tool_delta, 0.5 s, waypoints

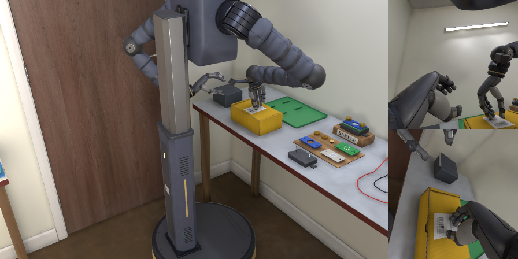R 259 813 1692, 17 98 -6, 6 5 100, 18, tips 15 32 125, 21 70 127, 4 61 126, -13 61 122, -27 63 109. L 103 732 1762, 95 30 -1, -28 89 -36, 40, tips 15 -19 124, 21 -74 125, 4 -75 125, -13 -75 122, -27 -77 110. Base. Camera 911, -2 48 88, 100 4 0

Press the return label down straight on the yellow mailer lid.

R505503513500500500499t500500500i501499500m500500500l500500500 L500500500500500500501t500499500i500500500m500501500l500501500
